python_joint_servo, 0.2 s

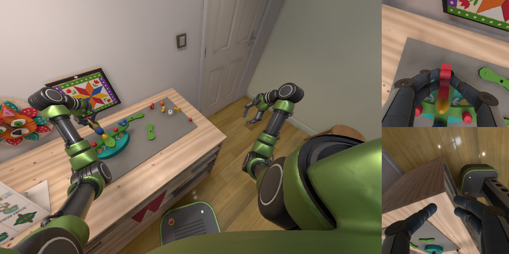R joints 44 27 109 45 -111 166, 489 -462 159, -2 34 -94, -100 -8 -1, 29, tips 0 -23 145, 12 23 146, -12 22 146. L joints 20 40 90 30 -102 114, 692 406 176, 19 24 -95, 59 -80 -8, 12, tips 0 15 146, 12 -15 147, -12 -14 147. Torso joints 571. Base. Camera 106 -20 718, 58 -16 -80, -26 -97 0
right.servo_j([0.761, 0.477, 1.908, 0.781, -1.933, 2.892])
right.gripper.move(0.029)
right.move_thumb(0.000, -0.023, 0.145)
right.move_index(0.012, 0.023, 0.146)
right.move_middle(-0.012, 0.022, 0.146)
left.servo_j([0.347, 0.706, 1.572, 0.530, -1.787, 1.989])
left.gripper.move(0.012)
left.move_thumb(0.000, 0.015, 0.146)
left.move_index(0.012, -0.015, 0.147)
left.move_middle(-0.012, -0.014, 0.147)
torso.move(0.571)
base.move(0.000, 0.000, 0.000)

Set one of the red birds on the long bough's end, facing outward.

right.move_index(0.012, 0.022, 0.146)
right.move_middle(-0.012, 0.023, 0.146)
left.servo_j([0.348, 0.708, 1.576, 0.531, -1.793, 1.992])
left.gripper.move(0.015)
left.move_thumb(0.000, 0.017, 0.146)
left.move_index(0.012, -0.017, 0.147)
left.move_middle(-0.012, -0.016, 0.147)
